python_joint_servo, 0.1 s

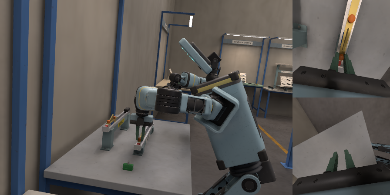R joints 139 73 -102 118 -81 95 -44, 422 -366 150, 1 -1 -100, -100 1 -1, 21. L joints 141 68 -117 127 95 -81 -21, 399 311 83, 0 0 -100, -98 -21 0, 15. Torso joints 403. Base. Camera -50 1507 501, 34 -93 -16, -93 -36 10
right.servo_j([2.429, 1.268, -1.784, 2.062, -1.405, 1.657, -0.770])
right.gripper.move(0.021)
left.servo_j([2.469, 1.179, -2.042, 2.219, 1.653, -1.418, -0.365])
left.gripper.move(0.015)
torso.move(0.403)
base.move(0.000, 0.000, 0.000)

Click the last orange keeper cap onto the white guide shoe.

right.servo_j([2.427, 1.267, -1.785, 2.061, -1.406, 1.655, -0.770])
left.servo_j([2.467, 1.178, -2.039, 2.215, 1.655, -1.420, -0.367])
left.gripper.move(0.032)
